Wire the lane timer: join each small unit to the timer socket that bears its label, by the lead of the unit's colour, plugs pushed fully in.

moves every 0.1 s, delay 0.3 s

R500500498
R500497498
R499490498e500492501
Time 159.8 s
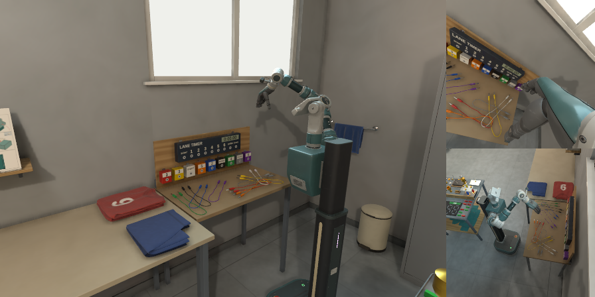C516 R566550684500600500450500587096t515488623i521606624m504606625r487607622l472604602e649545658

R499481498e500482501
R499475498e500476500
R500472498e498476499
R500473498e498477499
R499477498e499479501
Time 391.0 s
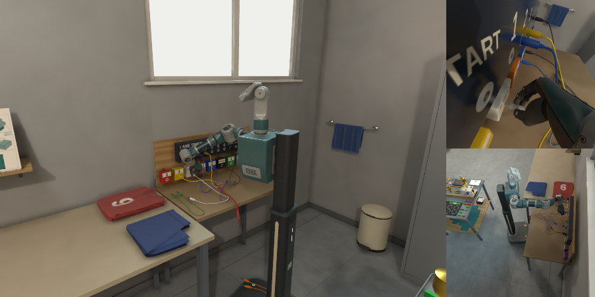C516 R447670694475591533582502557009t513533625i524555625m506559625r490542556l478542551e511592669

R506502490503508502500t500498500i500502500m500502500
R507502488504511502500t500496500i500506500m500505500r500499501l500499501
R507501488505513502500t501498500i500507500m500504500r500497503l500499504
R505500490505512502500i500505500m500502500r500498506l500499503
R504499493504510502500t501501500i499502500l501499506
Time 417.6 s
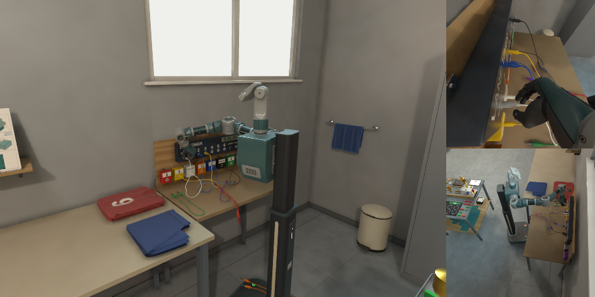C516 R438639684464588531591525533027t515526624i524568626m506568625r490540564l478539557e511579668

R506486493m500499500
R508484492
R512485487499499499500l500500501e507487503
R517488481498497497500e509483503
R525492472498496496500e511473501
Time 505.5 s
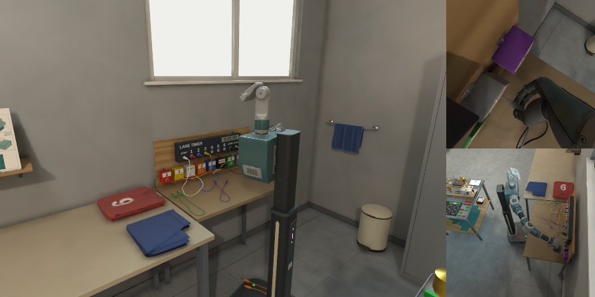C516 R542673766435572475553566553009t515533624i524558625m506557625r490543556l478542551e591594691

R503499494500500500500
R502501494499502500500
R500502496498503499500
R498501499
R497499501499501500500
R497498502
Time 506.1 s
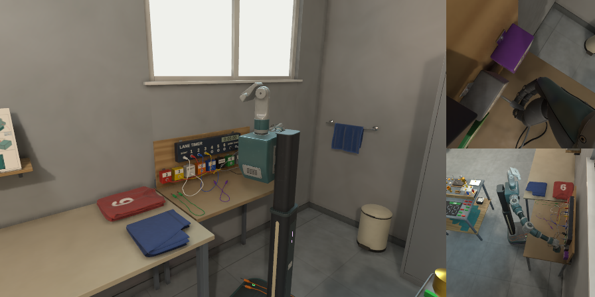C516 R542674765435572475553567552009t515533624i524558625m506557625r490543556l478542551e592594691

R497498502
hold
Ri498491497
hold
hold
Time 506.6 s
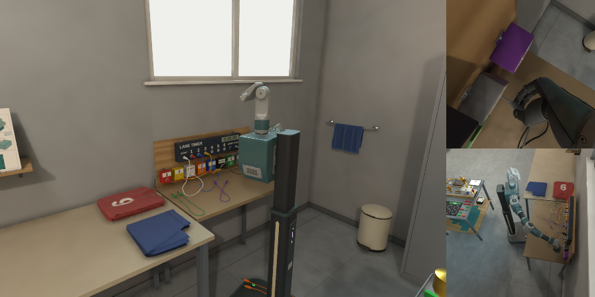C516 R542674766435572475555567550009t514533624i524558625m506557625r490543556l478542551e589595692

R500498497
R503498494500500500500
R504494495499501500500
R503491497498503499500
R501492500
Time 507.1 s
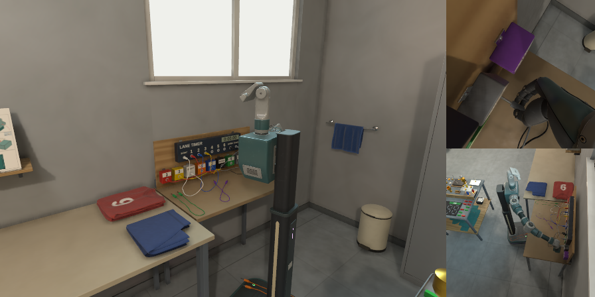C516 R542674766435571475555567550009t515533624i523558625m506557625r490543556l478542551e591594691

R498496501
R497499502
R497499502
R497498502
Rt505522492
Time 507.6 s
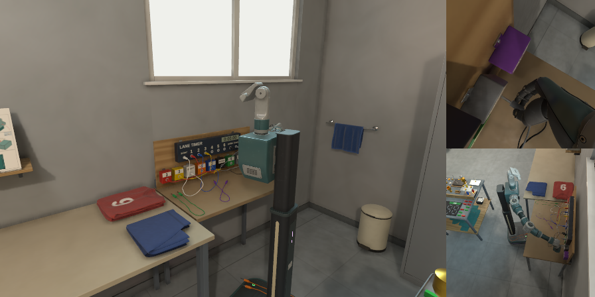C516 R542672766435572475557568547009t514533624i523558625m506557625r490543556l478542551e590594692

hold
hold
R500498497
R503499494500500500500
R501504493
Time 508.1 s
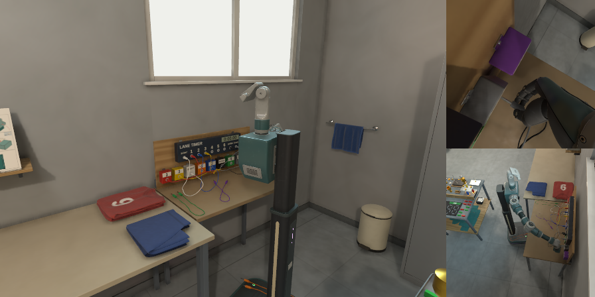C516 R542672766435572475557568547009t514533624i523558625m506557625r490543556l478542551e588594692

R498509494
R497507497501500501500
R497501500
R498498502
R497498502
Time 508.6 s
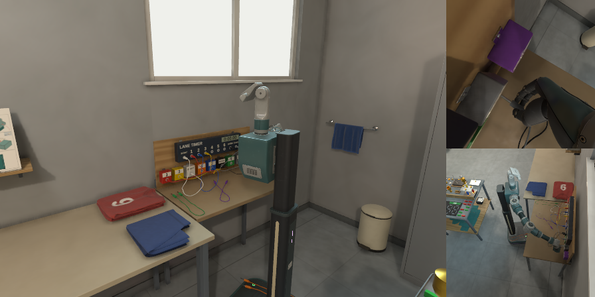C516 R541675765435572475556568547009t516533624i523559626m506557625r490543556l478542551e590595692

R497498502
R497498501
hold
hold
R500498497500500500500
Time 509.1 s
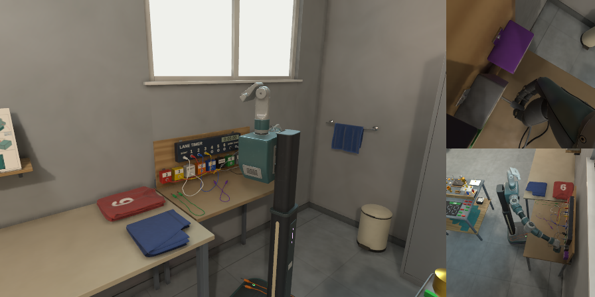C516 R541675766435572475556568547009t515533624i523559625m506557625r490543556l478542551e588595692

R503497494
R504494495501499501500
R505491497502497502500
R503489499503497502500
R502490499503497502500
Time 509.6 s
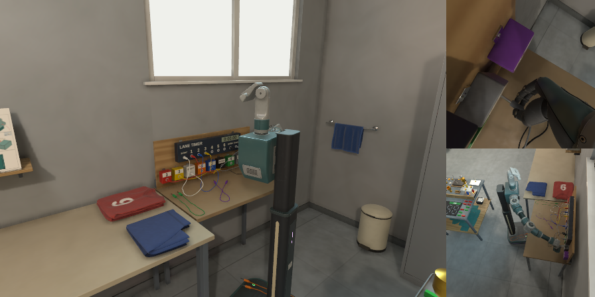C516 R542674765435571474556568547009t516533624i523559626m506557625r490543556l478542551e590594691

R500494500502498501500
R498497502
R497499502
R497499502
Rt502521492
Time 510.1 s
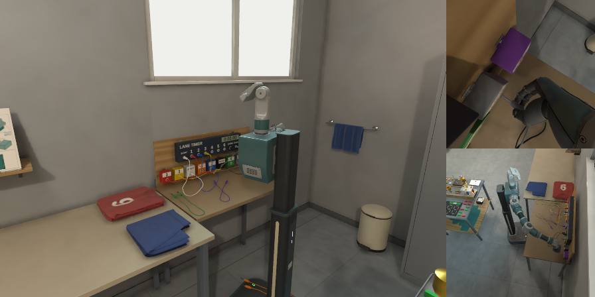C516 R542671766434571474552568552009t516533624i523559626m506556625r490543556l478542551e592594691

hold
hold
hold
R500500499
R499502500501501500500
R498501501501501501500
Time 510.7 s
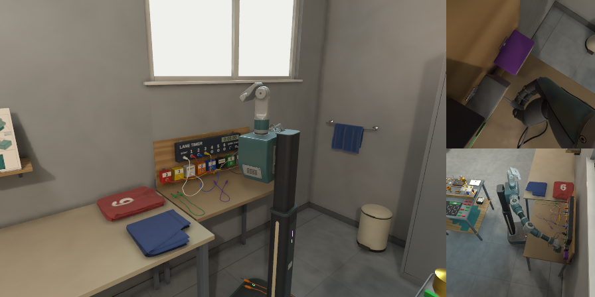C516 R542671767434571474552568552009t516533624i523559626m506557625r490543556l478542551e591594691

R497499501501501501500
R497498501501501501500
R497498501501501501500
R498498501
hold
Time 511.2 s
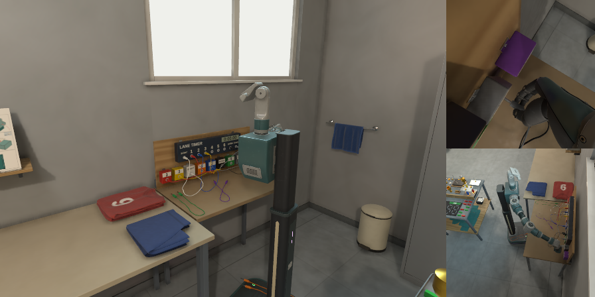C516 R541672768433570476552567552009t515533624i523558625m506557625r490543556l478542551e590595691

R498499500
hold
hold
hold
R500498498
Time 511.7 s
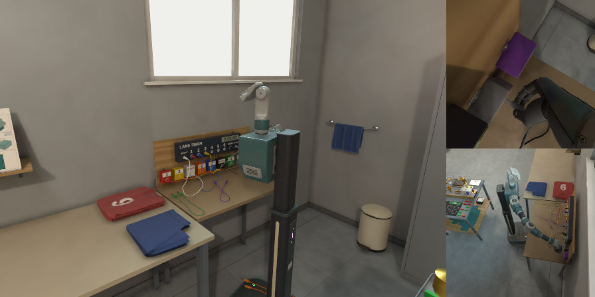C516 R540672769433570477552568552009t514533624i523558625m506557625r490543556l478542551e589595692

hold
R500497499
R499497500
hold
R499499499
R499500499
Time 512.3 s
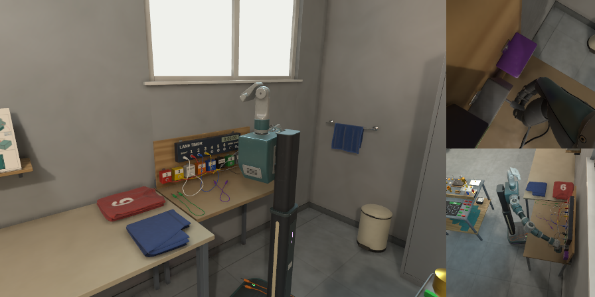C516 R540671769433570477552568552009t515533624i523558625m506557625r490543556l478542551e589595692

R499500499
R498501499
hold
hold
R499498499
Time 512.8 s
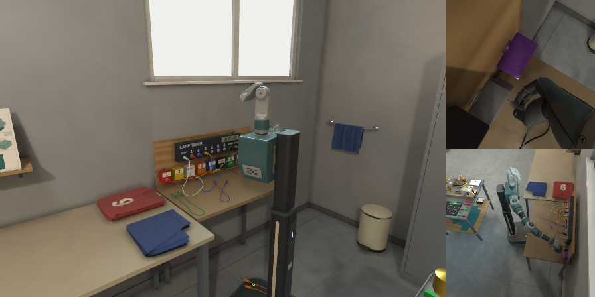C516 R540672769433570477552568552009t514533624i523558625m506557625r490543556l478542551e588596692

hold
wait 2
R499498498t502511497i500496499m500495498
R499499497t500499500i500499500m500499500
R500499496500501500500i500501500m500501500
R500499495500503501500t500499500i500502500m500502500
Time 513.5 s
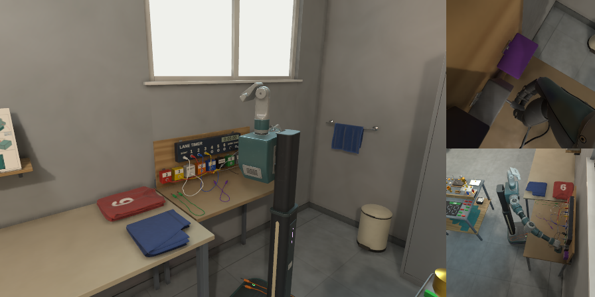C516 R540672770433570477552568552010t514533624i523558625m506557625r490543556l478542551e588596692

R502499493501506501500t500499500i500503500m500503500
R503499491501509501500t500498500i500503500m500503500e514492496
R504498491501510501500t500496500i499503500m500503500
R504498491502511501500t500498500i500503500m500504500r500499502l500499501
R505499491502512501500t501500500r500498504l500499504
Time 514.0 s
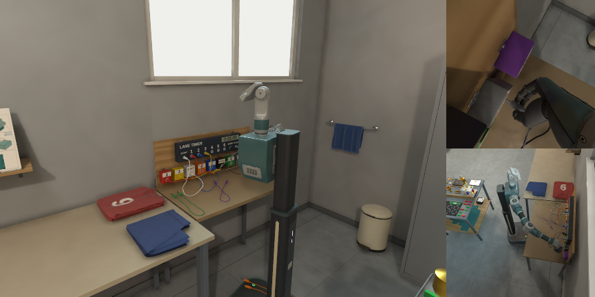C516 R540672768430569483555568548016t514530625i523561626m506560626r490543556l478542551e593593691

R505499491502512501500r500499503l500499503
R505499491502513501500t500502500r500499506l501499505
R504499491502513501500t500501500l500500503
R504499491502516501500l500500503
R504500490502517501500r500500502l500500502
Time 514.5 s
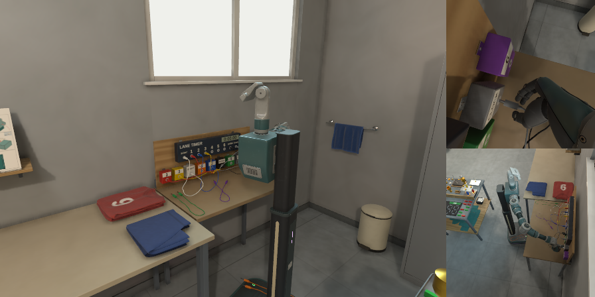C516 R543672765427568500563568538020t515529625i523564626m506564626r490541560l478540555e602591688

R502499493502512501500r500500502
hold
Rr500500502l500500501
hold
Rt500504500i500497500m500497500l501499501
